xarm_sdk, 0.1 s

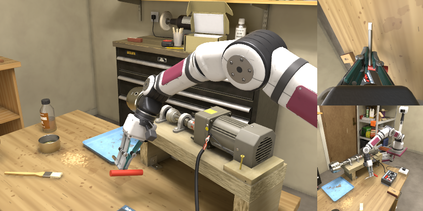R 298 -714 114, 43 -18 -88, -81 35 -47, 9. Camera 823 -145 599, -72 -59 -36, -64 77 0
arm.set_servo_cartesian([298.2, -714.0, 113.6, -152.0, 0.5, -113.1])
arm.set_gripper_position(64)

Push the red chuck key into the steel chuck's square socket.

arm.set_servo_cartesian([287.3, -727.9, 138.9, -146.5, 2.2, -120.8])
arm.set_gripper_position(2)
